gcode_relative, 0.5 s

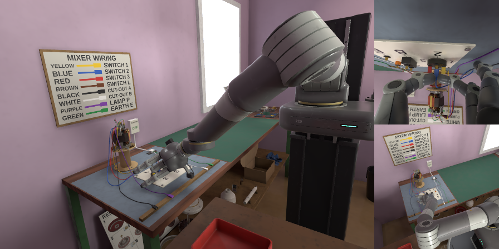R 371 -500 46, 5 -81 -59, 100 7 -1, 3, tips 0 -14 158, 30 94 176, 0 12 160, -30 94 176. Base. Camera 865 135 424, -71 -66 -25, -67 74 -7

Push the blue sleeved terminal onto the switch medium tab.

G91 G1 X-1.3 Y4.2 Z-3.1 A8.6 B0.4 C0.0 S0.0
